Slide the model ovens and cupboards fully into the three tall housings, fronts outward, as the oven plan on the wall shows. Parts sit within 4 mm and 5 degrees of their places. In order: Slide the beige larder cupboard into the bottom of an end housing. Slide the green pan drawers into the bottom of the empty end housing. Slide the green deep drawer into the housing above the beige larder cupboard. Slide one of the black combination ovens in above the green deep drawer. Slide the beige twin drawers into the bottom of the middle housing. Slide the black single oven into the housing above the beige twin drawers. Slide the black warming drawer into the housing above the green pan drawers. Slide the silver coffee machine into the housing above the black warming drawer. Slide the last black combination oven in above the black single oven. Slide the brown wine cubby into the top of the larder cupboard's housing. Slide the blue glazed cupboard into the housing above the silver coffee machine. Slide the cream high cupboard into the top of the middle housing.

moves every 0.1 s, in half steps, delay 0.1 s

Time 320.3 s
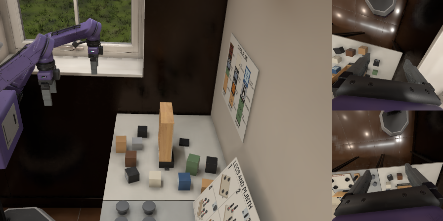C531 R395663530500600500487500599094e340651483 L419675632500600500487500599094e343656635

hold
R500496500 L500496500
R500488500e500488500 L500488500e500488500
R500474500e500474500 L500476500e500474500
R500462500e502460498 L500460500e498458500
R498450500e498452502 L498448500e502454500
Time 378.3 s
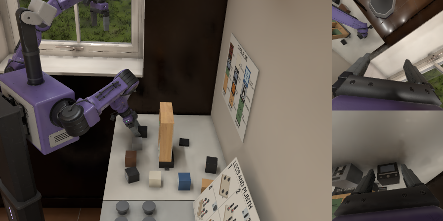C531 R477763623550587502496500600056e466657564 L421630667500600500428500569094e361612623

R500500500500500500490
R500500500500500500490
R500500500500500500490
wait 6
R498500500
hold
hold
R501472494
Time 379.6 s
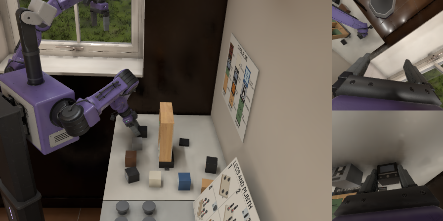C531 R477763623550587502496500600056e466656564 L422630668500600500428500569094e361612623

R503444485500502500500e510456478
R506418468500504500500e517432460
R509412449500508500500e519426450
R514410434500510500500e517420440
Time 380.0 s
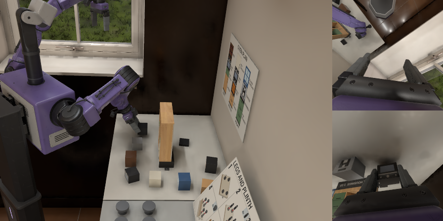C531 R477753620550587502497500600056e468646558 L422630668500600500428500569094e361611623

R515412428498512500500e516422434
R516414426498512500500e511426429
R516416426498512500500e510432425
R524418426498510498500e509440419
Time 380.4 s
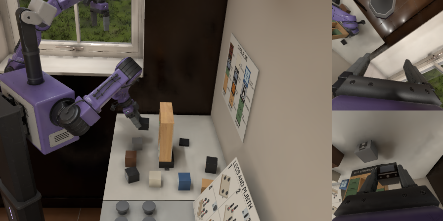C531 R480737607550587499504499600056e471632545 L422630668500600500428500569094e360611623

R534424432498510498500e511450418
R545444450e513472432
R550468472
R537488489
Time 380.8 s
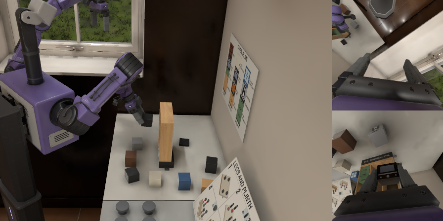C531 R486725596550587496508500600056e474626532 L421630667500600500428500569094e361611623

R520494498500502500500
R504498499
hold
hold
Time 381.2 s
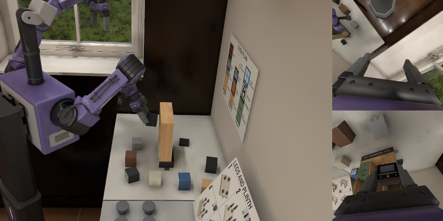C531 R490724595549587495509500600056e474626531 L422630668500600500428500569094e361611623

hold
hold
R512500500
R521498502500498498500
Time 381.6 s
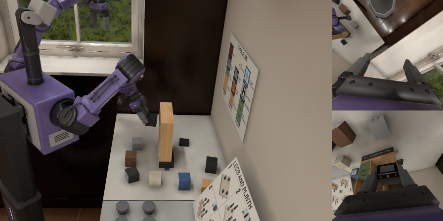C531 R490724595550587495509500600056e474626531 L422630667500600500428500569094e361611623

R523498502500496498500
R519498502500492500500
R516500501500492500500
R518500499500490500500
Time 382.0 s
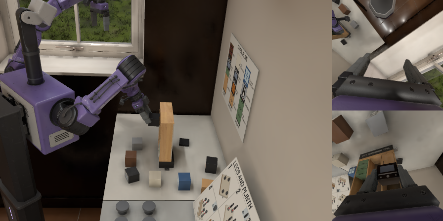C531 R494724595550587497506500600056e476627529 L422630668500600500428500569094e361611623

R526500495500484500500
R531502494500480500500e525514463
R534502496e523516469
R530504496
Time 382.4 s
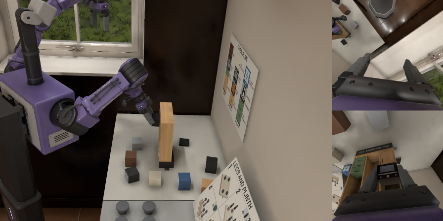C531 R498724594550587502496500600056e479629524 L421630667500600500428500569094e361611623

R518502499
hold
R500500500
hold
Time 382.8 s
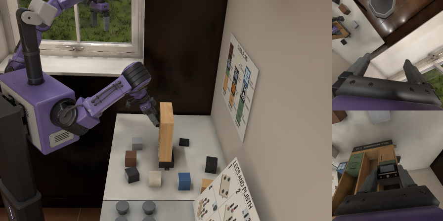C531 R501724594550587502495500600056e480630523 L422630668500600500428500569094e361611623

hold
R500500500500500500516
hold
hold
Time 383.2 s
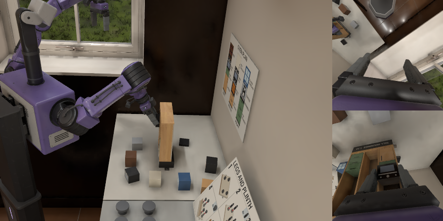C531 R501724594550587502495500600072e480630523 L422630668500600500428500569094e361611623

hold
R496500501
R477502498
R459506498
R459506498
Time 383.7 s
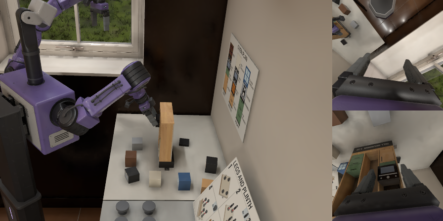C531 R498725594550587502496500600072e479629525 L422630667500600500428500569094e361611623

R473506499500498500500
hold
hold
hold
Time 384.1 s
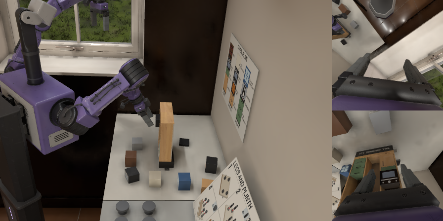C531 R495726594550587503495500600072e478628526 L421630668500600500428500569094e361611623

R502500500500500500460
R500500500500500500460
R500498500500500500475
hold
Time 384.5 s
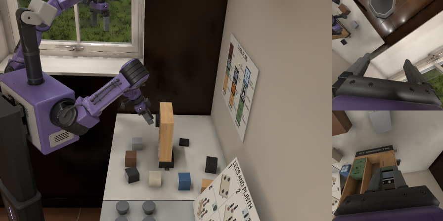C531 R495726594550587503495500600030e478628526 L422630668500600500428500569094e361611623

R506500501
R518500501
R529500501
R533500500e513512491
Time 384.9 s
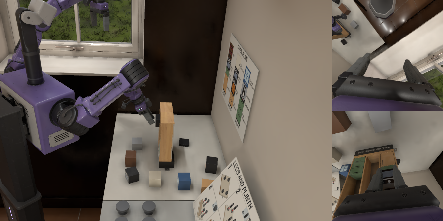C531 R498726594550587503495500600030e479629525 L422630668500600500428500569094e361611623

R531500500e513512491
R525500501e511510494
R515500501e506506497
hold
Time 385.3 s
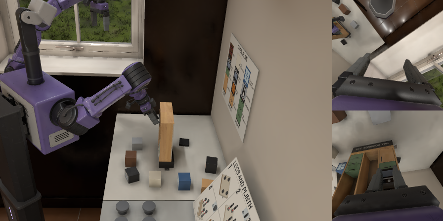C531 R502726594550587503495500600030e481631524 L422630667500600500428500569094e360611622

hold
hold
R504500499
hold
Re513516491
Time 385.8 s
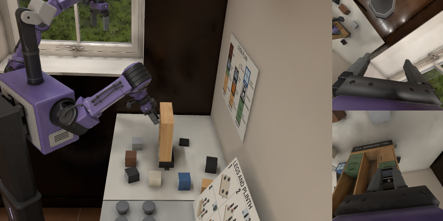C531 R502726594550587503495500600030e481631523 L421630668500600500428500569094e360611623

R502500502e533542479
R502502502e547566469
Re550580466
Re545584467
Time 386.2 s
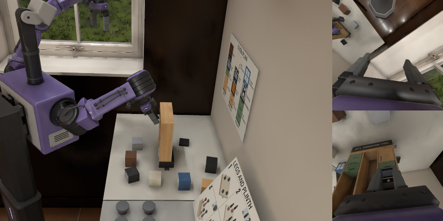C531 R502726594550587503495500600030e488641519 L422630668500600500428500569094e360611623

Re539588470
Re532586474
Re524582479
Re519582482
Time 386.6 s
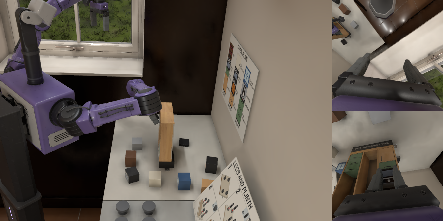C531 R502725594550587503495500600030e494656514 L421630668500600500428500569094e360611623

Re514578487
hold
hold
hold
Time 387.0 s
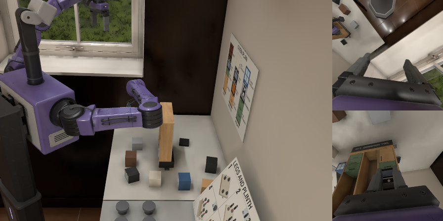C531 R502725594550587503495500600030e496666512 L421630667500600500428500569094e360611623

hold
hold
R473490487e499496496
R448478471e499488486
R441452446500502500500e497472466
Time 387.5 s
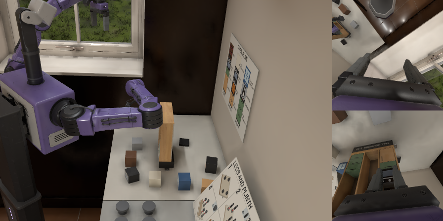C531 R498724592550587503495500600030e496665511 L422630668500600500428500569094e360611623

R459432424500504502540e495464434
R486418407500504502540e490472408
R507418401499504504526
R528420401499506504500
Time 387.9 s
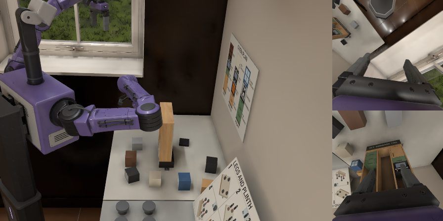C531 R494710577550587502497499600075e494660496 L421630668500600500428500569094e360611623

R540424403499506504500
R549430403499506504500
R552436400499506504500
R562450398499508504500
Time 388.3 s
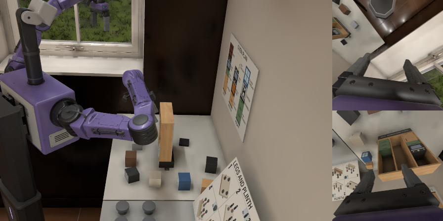C531 R503697559547588501500499600076e488662477 L422630668500600500428500569094e361611623

R570468399499508504500
R581496405499510504500
R585524414499510506500
R586554428499510506500
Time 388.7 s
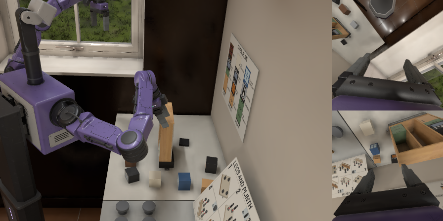C531 R517695542545589498506499600076e481670463 L422630667500600500428500569094e360611623

R582576439499510504500
R576594451499508504500
R570602460499508504500
R565608465501506504500
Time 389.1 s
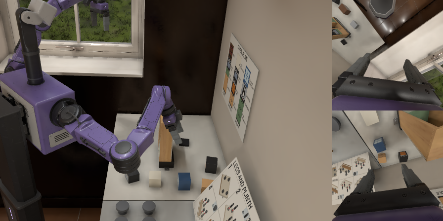C531 R531710532541591495512500599076e476675458 L422630667500600500428500569094e360611623

R561612470500506502500
R560614472
R558614473500504502500
R558614473502504502500
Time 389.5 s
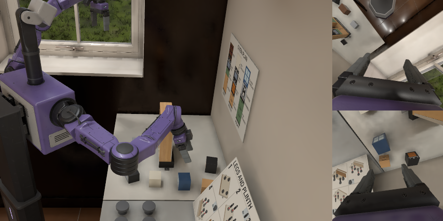C531 R542731526539592493515501599076e477676458 L422630667500600500428500569094e360611623

R556610471502504502500
R552596472
R544574475
R528544484
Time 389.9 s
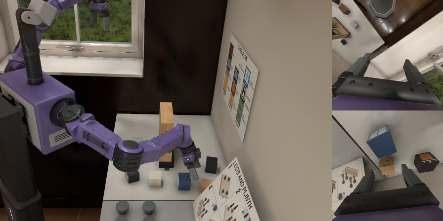C531 R552749520538592493517500598076e480675462 L422630667500600500428500569094e360611623

hold
hold
hold
hold
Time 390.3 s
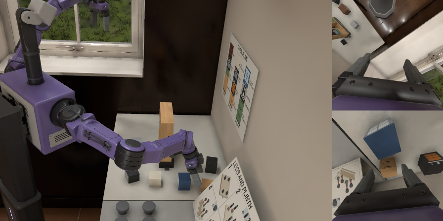C531 R553751520539592493517500599076e480675462 L422630667500600500428500569094e360611623

hold
hold
R510524498
R520546496
R524562495498498500500
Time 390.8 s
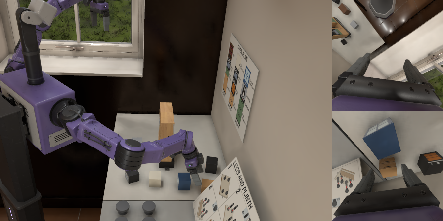C531 R554753519539592494517500599076e482674464 L421630667500600500428500569094e360611623

R524558495
R516538497
hold
hold
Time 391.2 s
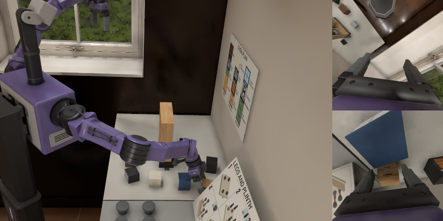C531 R558763519538592493516501599076e485674469 L422630668500600500428500569094e360611623

R498498498502500500460
R498498500502500500460
R500500500500500500460
R500500502500500500490
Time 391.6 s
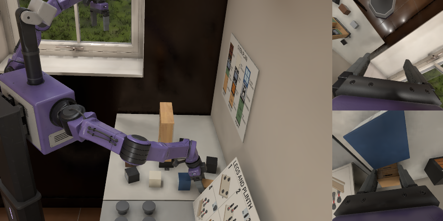C531 R558762519539592494516500599056e484674468 L421630667500600500428500569094e360611623

R500500500500500500490
R498500500500500500490
hold
hold
R500500500
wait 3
R498464502
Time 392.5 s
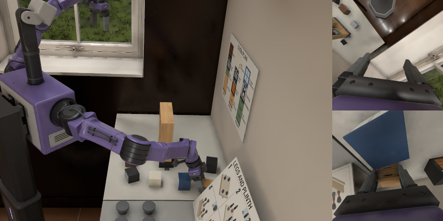C531 R558762519539592493516500599056e485674468 L422630667500600500428500569094e360611623

R493428503
R485392509
R476378511
R470370516
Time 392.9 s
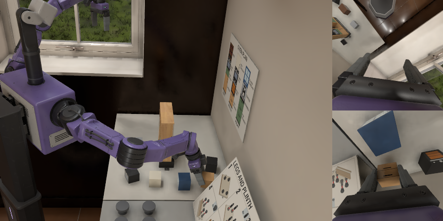C531 R556746520539592494516500599056e480674463 L422630667500600500428500569094e361611623

R465372519
R459376522500498500500
R454378523
R448380526
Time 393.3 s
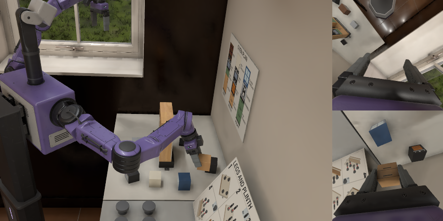C531 R549724524539592495515499599056e477675459 L422630668500600500428500569094e361611623

R443382529
R437384534498498500500
R434388537
R427396543
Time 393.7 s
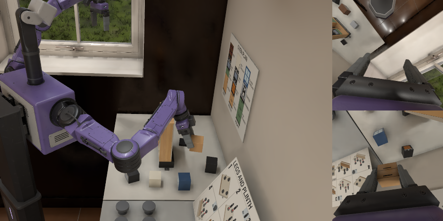C531 R538703529539592494515500599056e478673460 L422630667500600500428500569094e361611623

R419404546
R412414552500498500500
R405426555
R398446561e524460540
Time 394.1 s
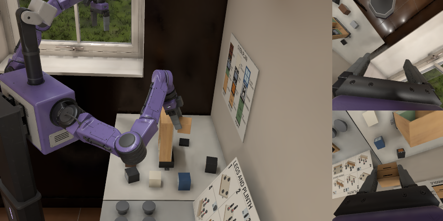C531 R522687538539592495514500599056e482667465 L422630667500600500428500569094e361611623

R391466566500498502500e525462546
R389494570
R392518572500496502500
R400544570
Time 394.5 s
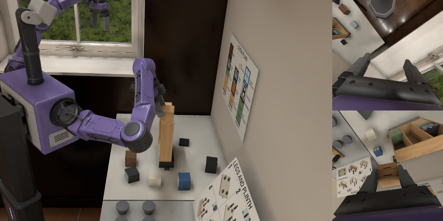C531 R503684550539592495513500599056e486660473 L422630667500600500428500569094e360611622

R407564567
R418584563500498502500
R428596559
R439608553500498500500
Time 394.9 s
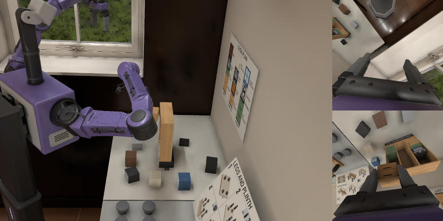C531 R488698562539592495511500599056e490656485 L421630668500600500428500569094e360611622

R448614549500498500500
R460618544
R470622543e519538568
R481624540502496502500e516550560
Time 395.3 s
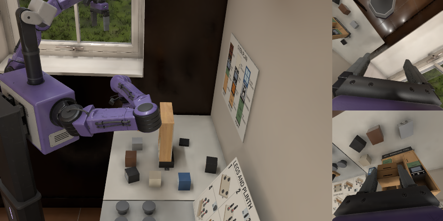C531 R480719570539592495511501599056e494659498 L422630668500600500428500569094e360611622

R495626540e513558555
R515624538e508558543
R535616534e506558531
R554586524e502546510
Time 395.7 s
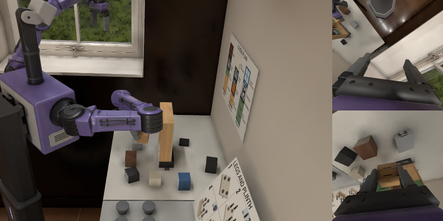C531 R482741577539592496510501600056e496669507 L422630668500600500428500569094e360611623

R562552515e501530494
R546522507
R523508502
hold
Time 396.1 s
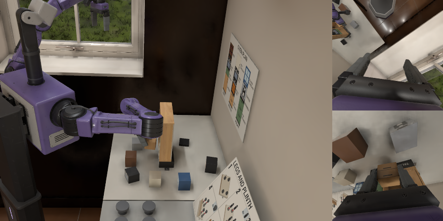C531 R491748579539592496509500600056e496673506 L422630667500600500428500569094e361612623

hold
hold
R510498500
R518498501500498500500
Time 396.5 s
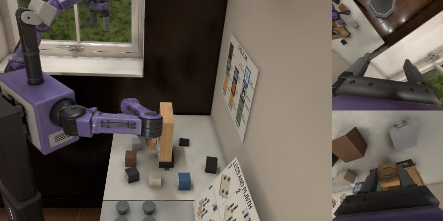C531 R491748579539592496509500600056e496673506 L422630668500600500428500569094e361612623

R521496502500494500500
R517498505500492500500
R517498503500490500500
R518500499500490500500
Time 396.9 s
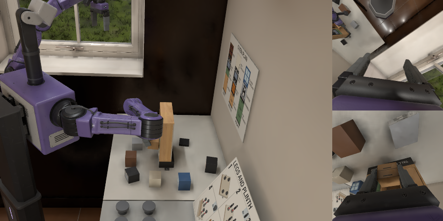C531 R494748579539592498505500600056e496673504 L422630667500600500428500569094e361612623

R526500495500484500500
R531502494500482500500
R534502496500486500500
R530502498
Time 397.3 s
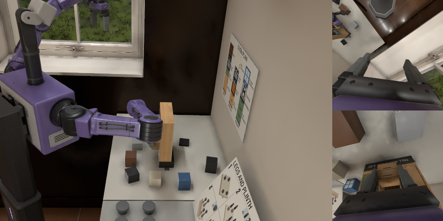C531 R500748579539592502495500600056e496673499 L422630667500600500428500569094e361612623

R518502501500498500500
R508500500
hold
hold
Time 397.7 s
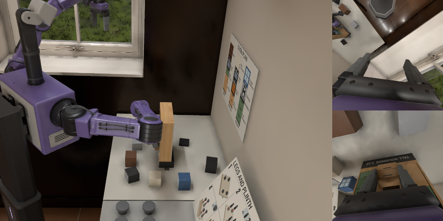C531 R502748579538592502494500600056e496673498 L422630668500600500428500569094e361612623

R498500500500500500516
hold
hold
hold
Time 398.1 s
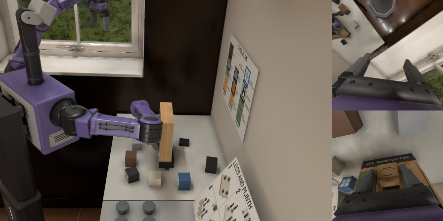C531 R502748579538592502494500600072e496673499 L422630668500600500428500569094e361612623

R487502498
R465504499
R457506498500500498500e500510510
R467506498e501508506
R485506499
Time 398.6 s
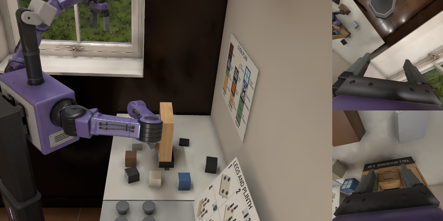C531 R497749578539592502494500600072e496675500 L422630667500600500428500569094e360611623

hold
hold
hold
R500500500500500500460
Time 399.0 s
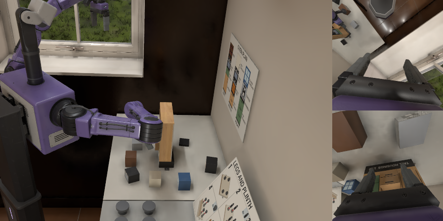C531 R496750578539592502495500600072e496675500 L422630667500600500428500569094e360611623

R500500500500500500460
R500500500500500500460
hold
hold
